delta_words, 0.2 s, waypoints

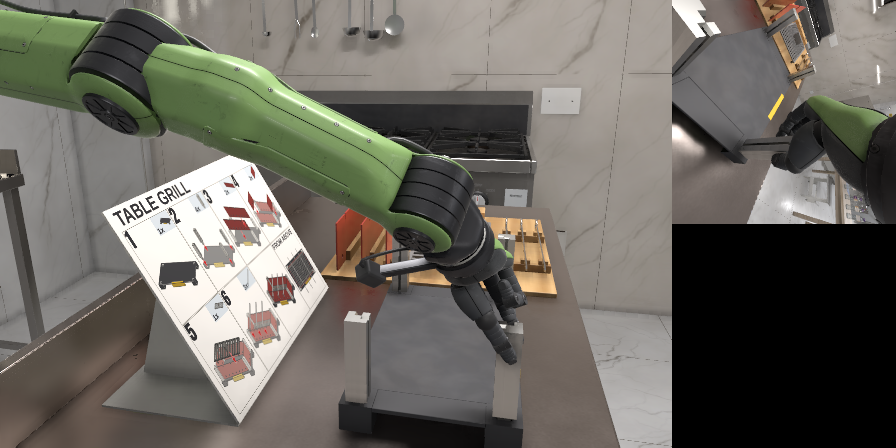R 182 320 577, 46 87 -14, 24 3 97, 21, tips 16 26 124, 24 63 125, 6 62 125, -10 43 56. Base. Camera 1318, -1 30 95, 100 2 0

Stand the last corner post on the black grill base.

R right 1 down 6 away 1 tipaway 0 close 15t502520494i499492497m500489496r500499500 B500500500
